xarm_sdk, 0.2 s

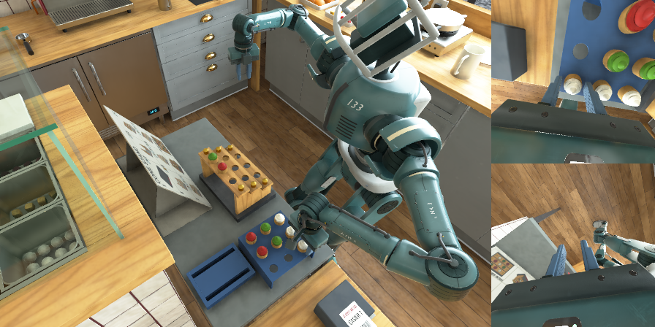R 332 -394 218, 1 0 -100, -100 -7 -1, 29. L 317 288 79, 0 1 -100, 36 -93 0, 42. Base. Camera 574 653 966, -14 -62 -77, -97 24 -1
right.set_servo_cartesian([331.8, -393.7, 217.9, -179.4, 0.1, -86.2])
right.set_gripper_position(224)
left.set_servo_cartesian([317.0, 287.7, 79.0, -179.8, -0.3, 21.1])
left.set_gripper_position(327)
base.move(0.0, 0.0, 0.0)

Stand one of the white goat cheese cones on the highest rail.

right.set_servo_cartesian([331.8, -393.7, 217.8, -179.4, 0.1, -86.2])
left.set_servo_cartesian([316.7, 287.6, 75.0, -179.8, -0.3, 21.0])
base.move(0.1, 0.0, 0.0)
